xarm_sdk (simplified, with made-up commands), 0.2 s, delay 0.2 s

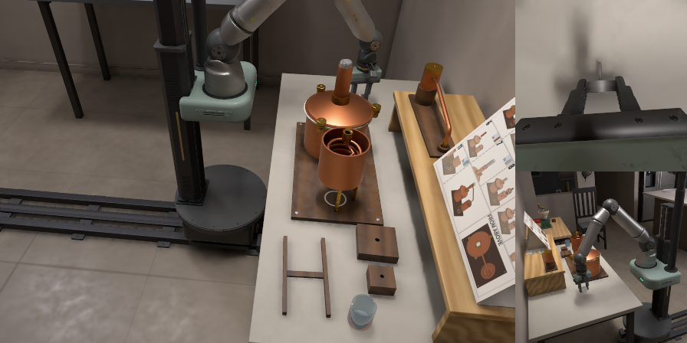R 535 58 747, 0 1 -100, -97 -25 0, 40. Base. Camera 282 -1342 1596, -7 74 -67, 100 10 1
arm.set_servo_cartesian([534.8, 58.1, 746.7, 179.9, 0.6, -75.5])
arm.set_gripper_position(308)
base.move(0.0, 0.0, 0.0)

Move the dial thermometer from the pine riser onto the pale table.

arm.set_servo_cartesian([534.9, 58.1, 742.9, 179.9, 0.6, -75.6])
arm.set_gripper_position(231)
base.move(-0.2, 0.0, 0.0)
